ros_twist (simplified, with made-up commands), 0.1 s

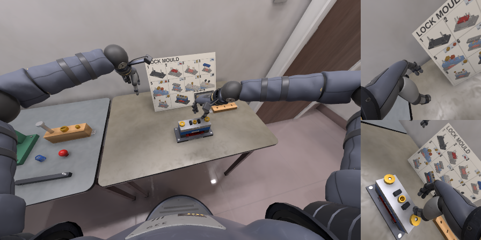R 534 -137 106, 0 0 -100, 82 58 0, 33, tips 19 27 124, 23 75 126, 7 75 125, -10 40 66, -21 39 60. L 661 179 193, 0 0 -100, -99 -17 -1, 67, tips 15 -6 124, 24 -88 125, 7 -88 125, -10 -40 66, -22 -39 60. Camera 127 -5 563, 63 -5 -77, -7 -100 0

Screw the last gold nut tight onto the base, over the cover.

right_twist: {linear: {x: 0.012, y: -0.055, z: -0.002}, angular: {x: 0.00, y: 0.00, z: 0.00}}
right_gripper: {position: 0.037}
right_thumb: {thumb_x: -0.010, thumb_y: -0.030, thumb_z: 0.007}
right_index: {index_x: 0.000, index_y: 0.000, index_z: 0.000}
right_middle: {middle_x: 0.000, middle_y: 0.000, middle_z: 0.000}
right_ring: {ring_x: 0.000, ring_y: 0.000, ring_z: 0.000}
right_little: {little_x: 0.000, little_y: 0.000, little_z: 0.000}
left_twist: {linear: {x: 0.000, y: 0.000, z: 0.000}, angular: {x: 0.00, y: 0.00, z: 0.00}}
left_gripper: {position: 0.067}
left_thumb: {thumb_x: 0.000, thumb_y: 0.000, thumb_z: 0.000}
left_index: {index_x: 0.000, index_y: 0.000, index_z: 0.000}
left_middle: {middle_x: 0.000, middle_y: 0.000, middle_z: 0.000}
left_ring: {ring_x: 0.000, ring_y: 0.000, ring_z: 0.000}
left_little: {little_x: 0.000, little_y: 0.000, little_z: 0.000}
